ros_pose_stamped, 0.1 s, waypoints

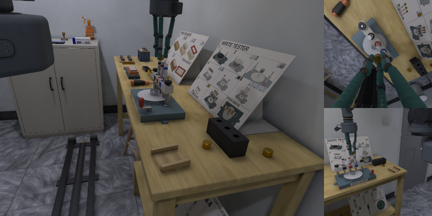R 611 26 214, -1 0 -100, 82 -58 -1, 25. Base. Camera -30 -422 348, 76 50 -42, 58 -82 6
pose: {position: {x: 0.6108, y: 0.0255, z: 0.2144}, orientation: {x: -0.888, y: -0.459, z: 0.006, w: 0.004}}
gripper: {position: 0.0252}
base: {forward: 0.0000, left: 0.0000, turn_left: 0.000}

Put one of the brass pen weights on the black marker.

pose: {position: {x: 0.6310, y: 0.0461, z: 0.2142}, orientation: {x: -0.883, y: -0.470, z: 0.000, w: 0.003}}
gripper: {position: 0.0185}
base: {forward: 0.0001, left: 0.0000, turn_left: -0.001}
